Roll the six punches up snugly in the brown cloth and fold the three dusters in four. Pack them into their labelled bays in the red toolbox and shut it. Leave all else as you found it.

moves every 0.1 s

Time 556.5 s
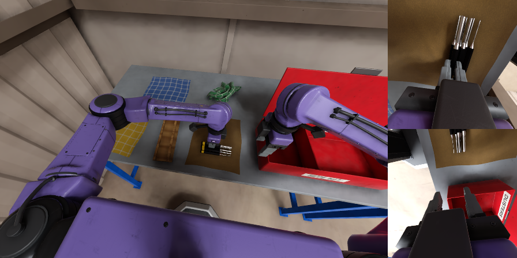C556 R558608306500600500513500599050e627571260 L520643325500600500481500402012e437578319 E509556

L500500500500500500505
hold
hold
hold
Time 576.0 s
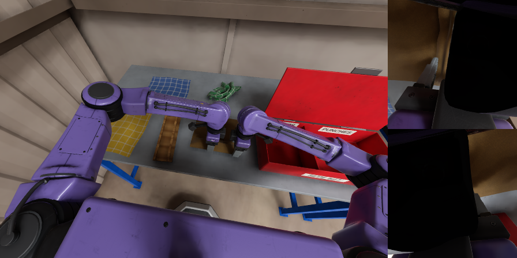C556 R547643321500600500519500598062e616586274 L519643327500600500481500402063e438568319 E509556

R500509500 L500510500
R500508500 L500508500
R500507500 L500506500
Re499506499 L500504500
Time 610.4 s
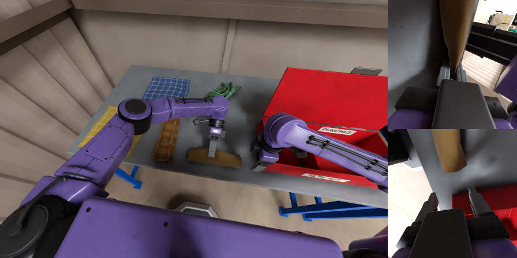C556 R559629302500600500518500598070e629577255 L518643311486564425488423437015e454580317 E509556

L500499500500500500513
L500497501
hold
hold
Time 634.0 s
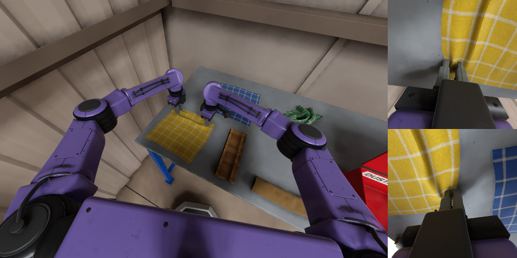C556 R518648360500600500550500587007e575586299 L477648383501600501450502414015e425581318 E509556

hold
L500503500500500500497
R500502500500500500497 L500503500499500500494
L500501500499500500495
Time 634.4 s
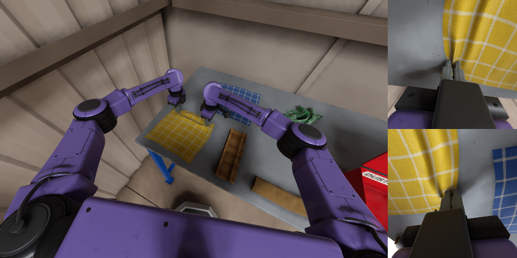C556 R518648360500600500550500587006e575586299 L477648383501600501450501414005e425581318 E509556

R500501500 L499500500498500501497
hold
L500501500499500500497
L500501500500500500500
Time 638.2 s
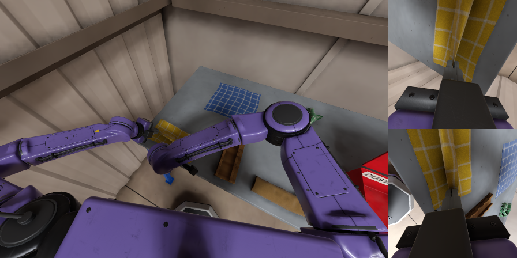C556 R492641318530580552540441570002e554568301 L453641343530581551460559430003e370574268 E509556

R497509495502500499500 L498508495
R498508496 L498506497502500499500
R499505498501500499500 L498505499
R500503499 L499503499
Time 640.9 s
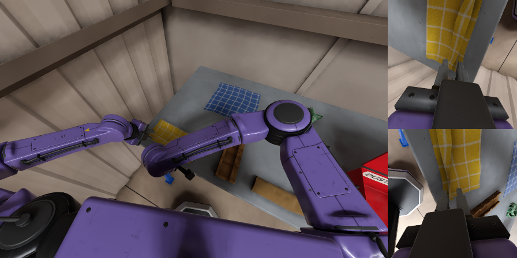C556 R488637310524587542544451576020e554566301 L448637336524587542456549424021e369572264 E509556

R498492498492500504500e511506501 L499491497493500505500
R499493498494500504500 L499493498494500504500
L499495499
R500497499498500502500 L500497499497500501500
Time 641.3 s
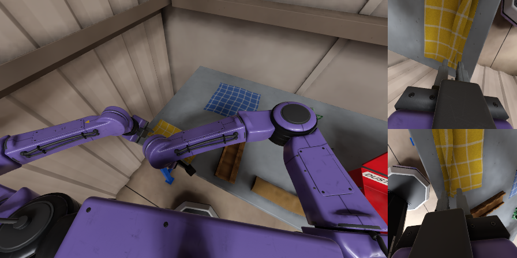C556 R487634310520591535546459579020e558568301 L448635335520591535454541421021e369572267 E509556

hold
R500499500499500500500
hold
hold
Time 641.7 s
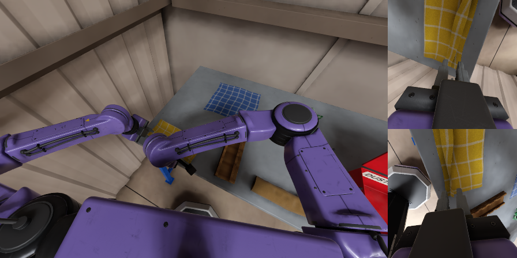C556 R487634309520592534546461580020e559568301 L448634335520592534454539420021e370572268 E509556

L500500500
R500500500500500500492 L500500500500500500492
R501500501499500501500 L500500502499500501500
R502500502498500502493 L501500504498500502495
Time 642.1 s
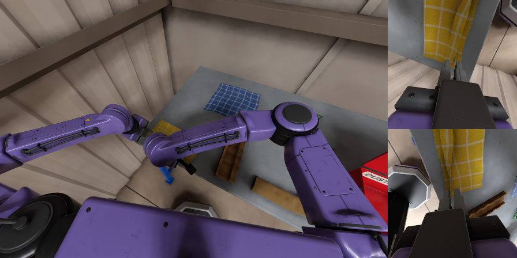C556 R488634310519592533546462580008e559568301 L448634336519592533454538420004e370572268 E509556

R504501506496500503495 L503501508495500503500
R506502509493500504500 L506502512493500504500
R509503513490500505500 L507503518490500505500
R511504516488500507500 L508504521489500507500
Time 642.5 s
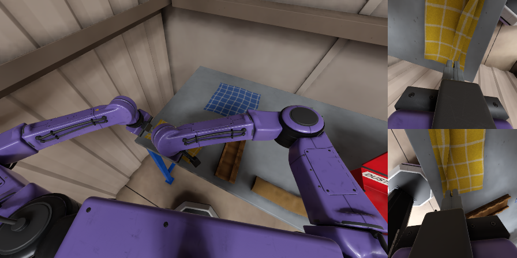C556 R490635313514596524548472583004e564571301 L450635340514596524452528417004e373574277 E509556

R513506517487500508500e528524496 L508506522487500508500
R513509516487500508500 L509508520487500508500
R511512514488500507500 L508511517488500507500e524508533
R508514511490500506500 L506513512490500506500
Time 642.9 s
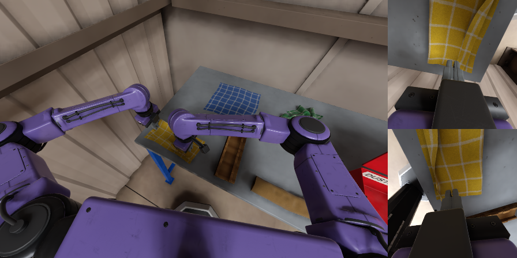C556 R494638319505600508550491586004e573579300 L452638347505600508450509414004e382576291 E509556

R505516508492500505500 L503516509492500505500
R504517506494500504500 L502517507494500504500
R502516503496500502500 L501516503496500503500
R501513500 L499514499
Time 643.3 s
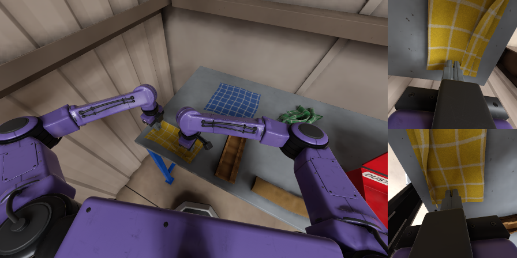C556 R495644321501600500550500587004e576585298 L453644349500600500450500414004e388578297 E509556

R498509495499500501500e500509498 L497509494
R495506492 L494506491500500500500
R494503490 L494503489
R494502490 L494502489
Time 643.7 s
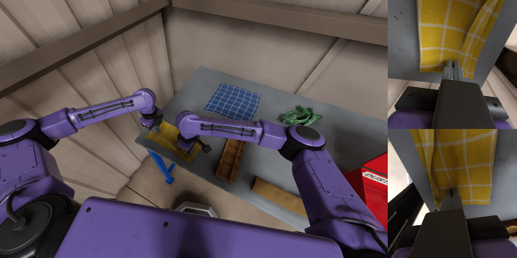C556 R494647318500600500550501587004e576587298 L452647347500600500450500414004e386579296 E509556

R495501490 L494501489
R495501490 L493501489
R495500490 L493501489
R494500490 L493501488
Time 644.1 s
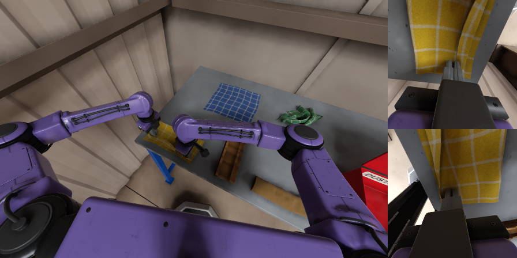C556 R492647315500600500550500587004e574587298 L449647342500600500450500414004e383578293 E509556

R494500490e497503500 L494500488
R494501490 L494500488
R494500490 L493500489
R494500490 L493500489
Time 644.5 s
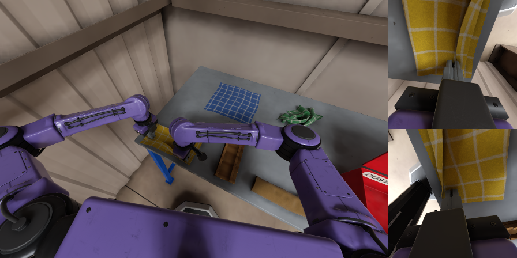C556 R490647311500600500550500587004e573587298 L447647338500600500450500414004e381577289 E509556

R494499490 L493500489
R494499490 L494499489
R495497490 L494497489
R495495490 L494495490
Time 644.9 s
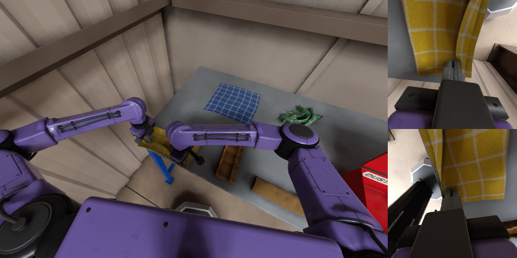C556 R488646307500600500550500587004e571586299 L444646334500600500450500414004e378577286 E509556

R496491492e497497501 L495491492
R497487494e498496501 L496487494
R498487496 L498486496
R499488497 L499489497
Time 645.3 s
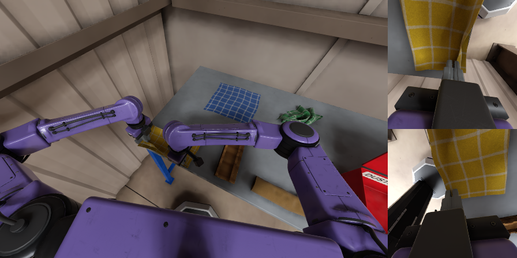C556 R487642305500600500550500587004e571585299 L443642332500600500450500414004e376575283 E509556

R499492499 L499492499
R500495499 L499495499
R500498500 L500497500
hold
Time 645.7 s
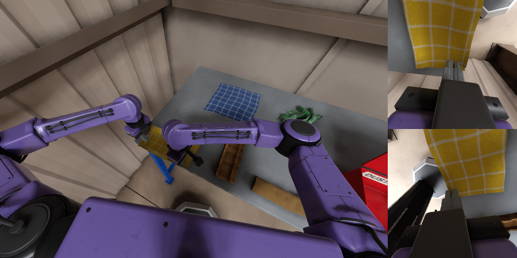C556 R486640305500600500550500587004e570583300 L443640332500600500450500414004e376574282 E509556

hold
hold
R502498500500500500540 L501499500500499500534
R504497500500500500540 L502498500500497500500
R508495501500500500540 L504496500500493500500
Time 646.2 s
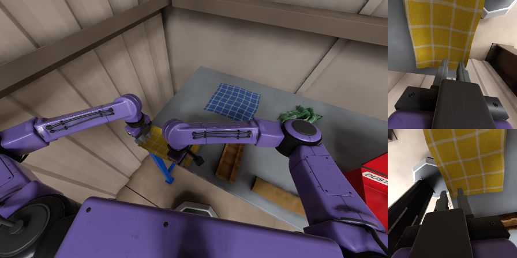C556 R487640305500600500550500587039e571583300 L443640332500600500451500413038e376574282 E509556

R512493502500500500521 L506495500500489500500
R517489503 L508493500500486500500e502502504
R521487504 L510491500500483500500
R523486504e521493496 L511491500500481500500
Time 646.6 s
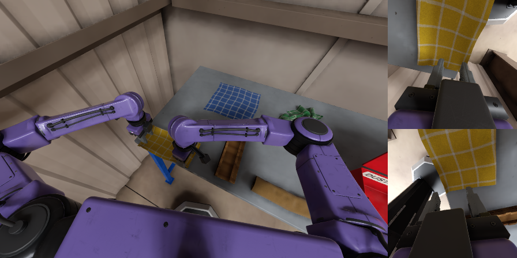C556 R491637306500600500550500587060e576580299 L445638332500600500463500407038e377574284 E509556

R524486504e522493495 L512491501500479500500
R524487504e523494494 L512492501500479500500
R525488504e523493493 L512493500500479500500
R525487504e521491493 L512494499500479500500
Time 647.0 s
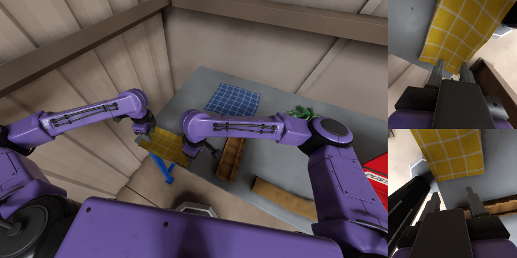C556 R501631308499600500550500587060e585578297 L450635332500600500492500400038e379573287 E509556

R525488504e522492492 L512495499500479500500
R525489503e522495491 L512496499500479500500
R525489504 L512496499500479500500
R525490503 L512498498500479500500
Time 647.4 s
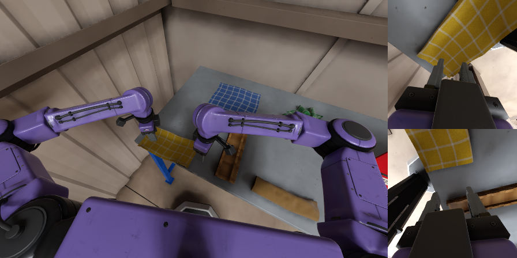C556 R511627309499600500550500587060e593575294 L454633332500600500519500402038e381572291 E509556

R525490504 L511500498500479500500
R525491503 L511500498500479500500
R525492503500501499500e519497488 L511501497500479499500
R525492502e519498487 L512501497500480499500e506502507
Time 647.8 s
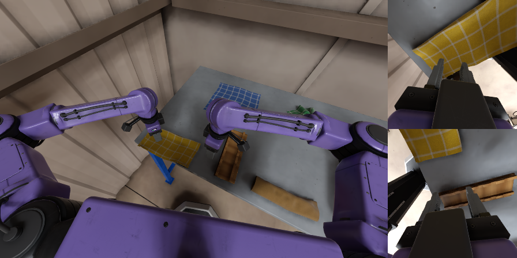C556 R519624310499600500550500587060e601573289 L458633331500600500542500409038e384571294 E509556

R526492502500502500500e518499486 L512502497500480500500
R526492503500502500500 L512503497500479500500
R526493502500503500500 L512504497500479500500
R526494502 L512504497500479500500
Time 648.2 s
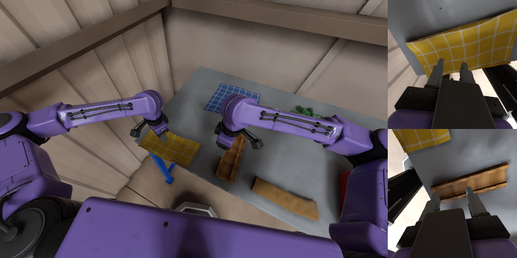C556 R529621311499600500553500585060e609572284 L463634330500600500567500426038e386572296 E509556

R526494502500503499500 L512505497500479500500
R525494502500503499500 L511505496500480500500e507501507
R524495502500503500500 L511506496500481500500e507502507
R521496501500502500500 L510506496500483500500e506502506
